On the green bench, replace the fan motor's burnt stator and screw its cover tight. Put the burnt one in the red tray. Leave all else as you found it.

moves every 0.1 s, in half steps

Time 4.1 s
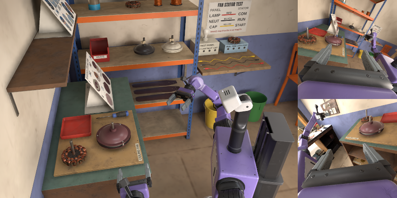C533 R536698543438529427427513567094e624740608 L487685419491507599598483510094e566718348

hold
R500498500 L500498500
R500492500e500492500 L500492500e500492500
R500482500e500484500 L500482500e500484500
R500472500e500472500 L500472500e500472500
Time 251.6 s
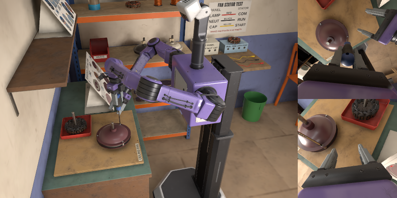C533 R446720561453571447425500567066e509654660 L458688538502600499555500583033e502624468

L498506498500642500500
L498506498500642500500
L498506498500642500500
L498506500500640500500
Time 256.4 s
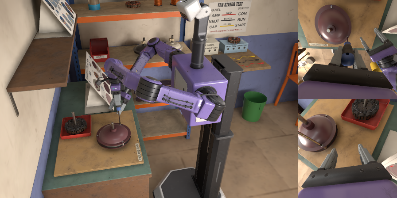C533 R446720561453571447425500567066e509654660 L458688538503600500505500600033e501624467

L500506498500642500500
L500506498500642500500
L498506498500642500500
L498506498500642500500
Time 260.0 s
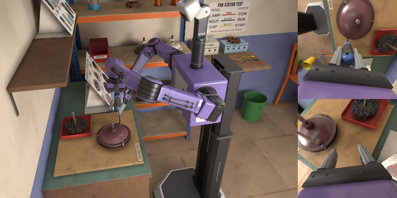C533 R446720561453571447425500567066e509654660 L457687538499600502400499496033e502623466

L500510500500446500500
L500510500500476500500
hold
hold
hold
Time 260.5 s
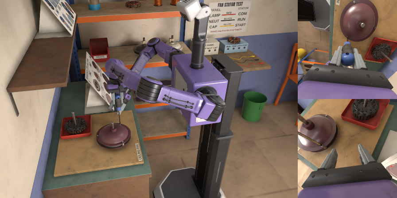C533 R446720561453571447425500567066e509654660 L458688538499600502402499479033e502623466

L500506498500548500500
L500506498500596500500
L502506498500632500500
L502506498500638500500
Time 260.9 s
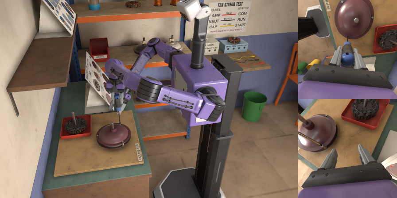C533 R446720561453571447425500567066e509654660 L458688538500600503401500513033e502623466

L502506498500640500500
L500506498500642500500
L500506498500642500500
L500506498500642500500
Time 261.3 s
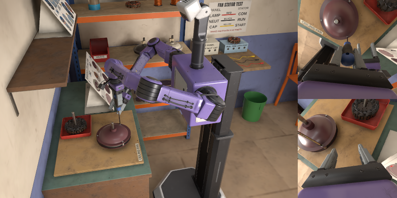C533 R446720561453571447425500567066e509654660 L458688538502600502454500589033e502624467

L500506498500640500500
L500506498500642500500
L500506498500642500500
L500506498500642500500
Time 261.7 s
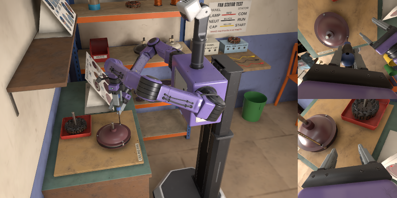C533 R446720561453571447425500567066e509654660 L458688538502600499537500593033e502623468

L498506498500640500500
L498506498500640500500
L498506498500640500500
L498506498500642500500
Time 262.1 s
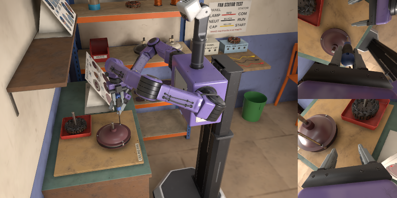C533 R446720561453571447425500567066e509654660 L458688538501600497594500534033e502623469

L498506498500642500500
L498506500500642500500
L498506500500642500500
L498506500500642498500
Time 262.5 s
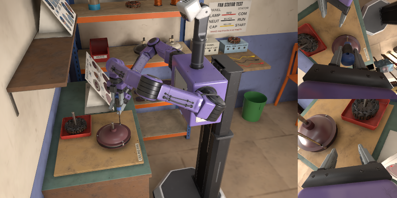C533 R446720561453571447425500567066e509654660 L458688538498600498587500451033e502622468

L498506500500642498500
L498504502500632500500
L500498500500594500500
L500492500500540500500
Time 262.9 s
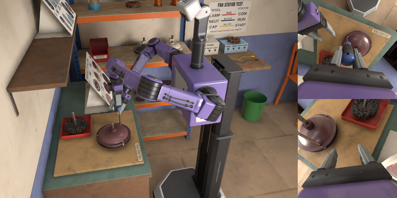C533 R446720561453571447425500567066e509654660 L457688538497600499527500404033e502622467

L500490500498466500500e505488506
L500490500498406500500
L502496500498368500500
L502498498500356500500
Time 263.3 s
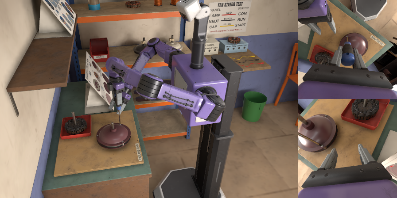C533 R446720561453571447425500567066e509654660 L457687538498600498563499422033e503621469

L502500498500354500500
L502500498500356502500
L502500500500356502500
L502500500500356502500
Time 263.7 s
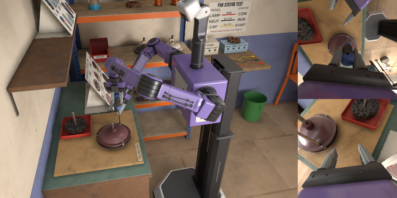C533 R446720561453571447425500567066e509654660 L458687538500600497600500501033e502621469

L502498500500354500500
L502498500500354500500
L502498500500354500500e500498498
L502500502500354500500
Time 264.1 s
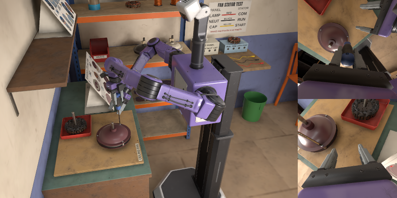C533 R446720561453571447425500567066e509654660 L458687538502600498562500579033e502622468

L502500502500354500500
L502500502500356500500
L500500502500356500500
L500500502500356500500
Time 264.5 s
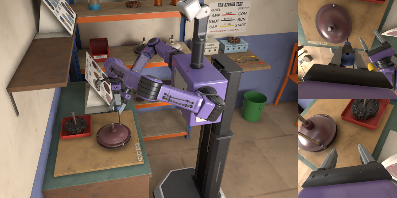C533 R446720561453571447425500567066e509654660 L458687538502600501477500597033e502622467

L498500502498354500500
L498498500498354500500
L498498500498354500500
L500500500500358500500e504494496
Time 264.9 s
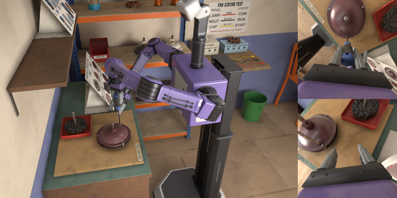C533 R446720561453571447425500567066e509654660 L458687538501600502410500543033e502623467

L500504500500380500500
L500506498500406500500
L500510500500446500500
L500510500500474500500
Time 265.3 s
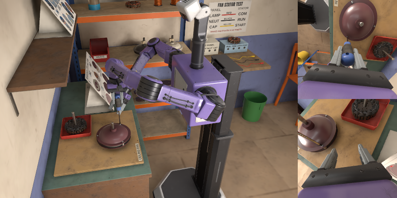C533 R446720561453571447425500567066e509654660 L458687538499600502401500485033e502622466

hold
hold
hold
L500506498500528500500
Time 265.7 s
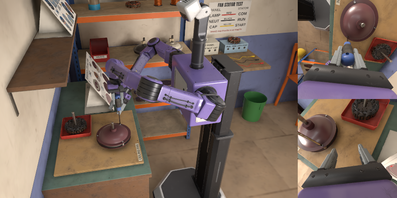C533 R446720561453571447425500567066e509654660 L458688538499600502402499479033e502623466

L500508498500554500500
L500508498500574500500
L500508500500576500500
L500508500498578500500
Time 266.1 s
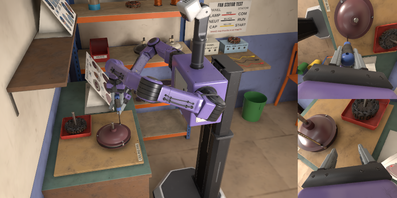C533 R446720561453571447425500567066e509654660 L458688538500600503402499520033e502623466

L500508500498578500500
L500508498500578500500
L500508498500578500500
L500508498500578500500
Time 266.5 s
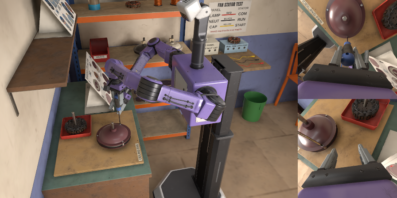C533 R446720561453571447425500567066e509654660 L458688538501600502422499563033e502623467

L500508498500578500500
L500508498500578500500
L500508498500578500500
L500508498500578500500
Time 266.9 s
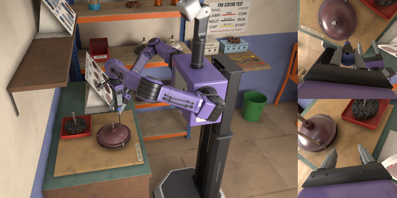C533 R446720561453571447425500567066e509654660 L458688538502600502459499591033e502623467

L500508498500578500500
L500508500500578500500
L500508500500580500500
L498508500500580500500
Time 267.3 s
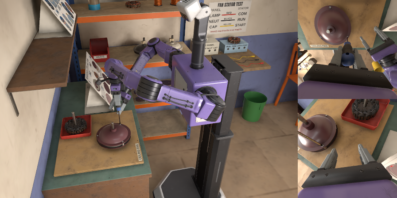C533 R446720561453571447425500567066e509654660 L458688538502600500505500600033e502623468

L498508498500578500500
L498508498500578500500
L500508498500578500500
L498508498500580500500
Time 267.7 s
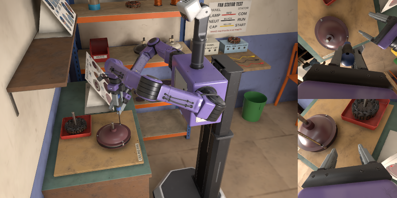C533 R446720561453571447425500567066e509654660 L458688538502600499549500587033e502623468

L498508498500580500500
L498508500500580500500
L498508500500580500500
L498508500500580500500
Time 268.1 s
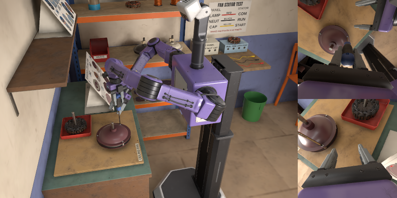C533 R446720561453571447425500567066e509654660 L458688538502600498583500556033e502623469

L498508498500578500500
L500508500500564500500
L500508500500548500500
L498500500500496500500
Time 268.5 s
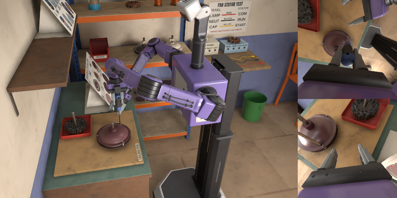C533 R446720561453571447425500567066e509654660 L458688538501600498597500526033e502622469

hold
hold
hold
hold
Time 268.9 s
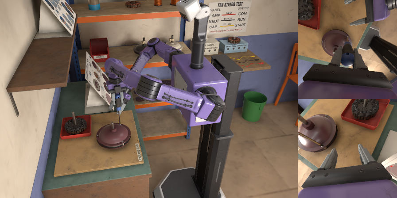C533 R446720561453571447425500567066e509654660 L458688538501600498594500534033e502623469

L500494500
L500484500
L500466500
R500496500 L500450498500498502500
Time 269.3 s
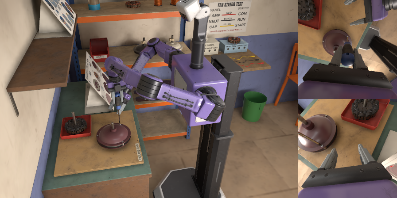C533 R446720561453571447425500567066e509654660 L458685538501600498594500534033e502621469

R502476500498506494500 L499438490503496508500
R502450500495514486500 L494438477507494519500
R502416500492526475500 L489452457513490533500
R502392498490534469500 L485470443519486544500
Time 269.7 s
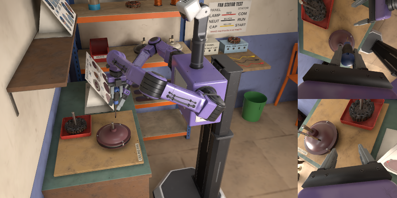C533 R446713562455573449431508572066e511653661 L456676535491600501592508538033e506616462

R503378492487538463500 L484484430524482554500
R503378486485542459497 L482488428524482556500
R502392476486546455500 L483490432524482554500
R501408464486548453500 L487490443520484548500
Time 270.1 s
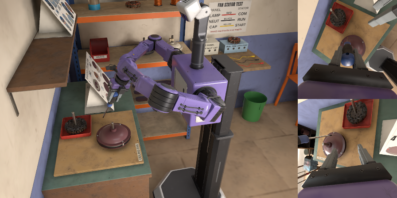C533 R447690559462580453460531586063e508648660 L453673521454588514579533552033e514617441

R500426454486548453500 L490492455515488537500
R500438446484548453496 L493494465512492527500
R501448442484548453500 L496496480507494517500
R499454438484548453500
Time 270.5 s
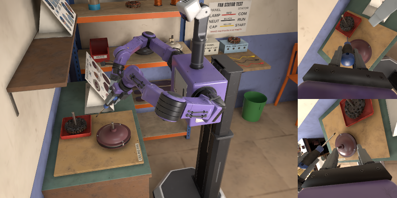C533 R446679550472585455498546589059e498640652 L451672515440578517570541558033e521619431

R499460434486548453500
R500466432486548455496e447480439
R500468428484548455500
R500468428484546455500
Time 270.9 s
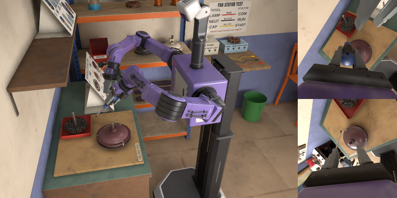C533 R446673537483587453537549579055e488635641 L451672515440578517570541559033e521619431

R500468432483544457500
R501472440485540461497
R500476452488534469500 L500500500
R499482464492526477500
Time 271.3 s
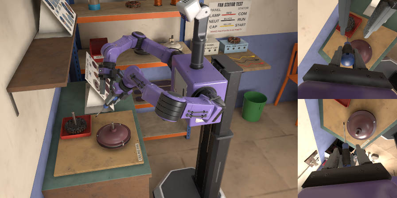C533 R446668527492586449565543562052e482634633 L451672515440578517570541559033e521619431

R500488478495514486500
hold
hold
hold
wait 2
